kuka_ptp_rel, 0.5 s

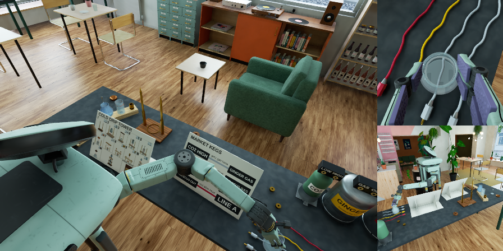R joints 30 96 92 74 107 62 -43, 528 -694 102, 23 -52 -82, -92 -40 0, 52. Torso joints 610. Base. Camera 31 -477 1073, 64 34 -69, 51 -86 5

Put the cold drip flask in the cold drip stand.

GRIP(41.7)
